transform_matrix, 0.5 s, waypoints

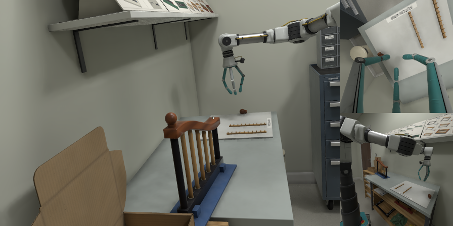R 605 -483 170, -10 0 -99, 75 65 -7, 44, tips 0 -28 200, 25 14 199, -24 14 200. Base. Camera 216 1267 560, 41 -88 -25, -91 -38 -14
matrix: -0.649 0.754 -0.100 0.605 0.758 0.652 0.002 -0.483 0.067 -0.074 -0.995 0.170; gripper: 0.044; thumb: 0.000 -0.028 0.200; index: 0.025 0.014 0.199; middle: -0.024 0.014 0.200
base: 0.000 0.000 0.000

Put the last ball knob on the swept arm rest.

matrix: -0.940 0.289 -0.179 0.601 0.334 0.884 -0.327 -0.559 0.064 -0.367 -0.928 0.063; index: 0.024 0.014 0.199; middle: -0.025 0.015 0.200
